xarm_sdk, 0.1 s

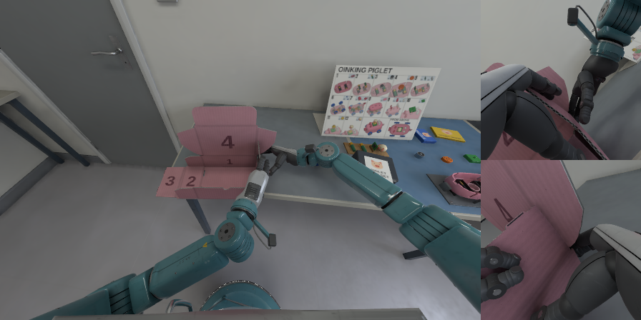R 532 -76 826, -38 83 -40, 92 36 -14, 91, tips 15 -3 124, 21 102 124, 4 102 124. L 464 -70 853, 70 -18 -69, -63 28 -72, 96, tips 14 14 122, 21 -103 125, 4 -107 125. Base. Camera 176 -1 1284, 64 -1 -76, -2 -100 0
right.set_servo_cartesian([532.1, -75.5, 825.7, -161.1, -64.7, 94.0])
right.set_gripper_position(803)
right.move_thumb(14.9, -3.3, 124.2)
right.move_index(20.8, 102.4, 124.1)
right.move_middle(3.6, 102.4, 124.4)
left.set_servo_cartesian([463.5, -69.8, 852.7, -133.8, 4.7, -109.2])
left.set_gripper_position(850)
left.move_thumb(13.8, 13.7, 122.4)
left.move_index(20.7, -102.6, 125.2)
left.move_middle(4.5, -106.8, 125.2)
base.move(0.0, 0.0, 0.0)

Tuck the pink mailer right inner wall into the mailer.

right.set_servo_cartesian([528.7, -74.9, 823.3, -160.1, -64.6, 93.7])
right.set_gripper_position(662)
right.move_thumb(15.1, -3.0, 124.6)
right.move_index(20.9, 90.9, 126.1)
right.move_middle(3.7, 90.8, 125.3)
left.set_servo_cartesian([473.1, -60.3, 853.4, -135.4, -4.3, -107.9])
left.set_gripper_position(787)
left.move_thumb(10.0, 0.6, 125.5)
left.move_index(20.8, -106.1, 123.6)
left.move_middle(4.3, -107.3, 125.3)
base.move(0.0, -0.1, 0.0)
